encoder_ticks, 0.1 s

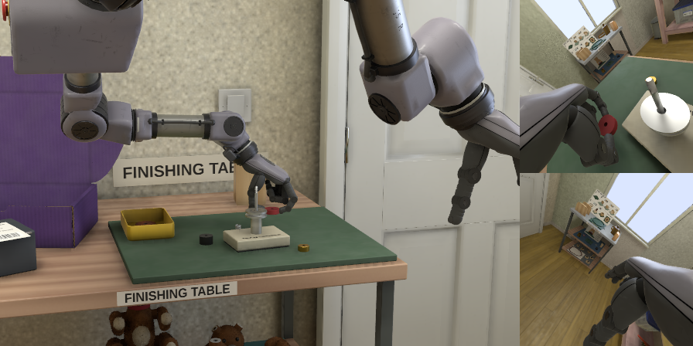R joints -45 118 120 16 -27 103, 487 -386 271, 0 0 -100, 100 0 0, 96, tips 15 -12 123, 26 105 124, 5 106 125, -16 106 122, -40 102 103. L joints -6 38 94 48 -50 -17, 453 460 62, 2 -1 -100, -97 26 -2, 17, tips 16 -23 108, 23 -67 110, 5 -43 70, -11 -40 61, -27 -38 56. Torso joints 787. Base. Camera -78 -1260 524, 27 94 -20, 96 -28 0
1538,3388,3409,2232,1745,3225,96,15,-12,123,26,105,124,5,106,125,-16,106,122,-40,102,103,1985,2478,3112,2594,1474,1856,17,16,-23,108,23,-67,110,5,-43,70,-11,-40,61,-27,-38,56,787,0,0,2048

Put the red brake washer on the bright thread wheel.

1537,3388,3409,2231,1744,3226,96,15,-12,123,26,105,124,5,106,125,-16,106,122,-40,102,103,1908,2541,3256,2567,1459,1987,2,16,-26,107,23,-61,108,5,-43,67,-11,-40,58,-27,-38,55,787,0,0,2048
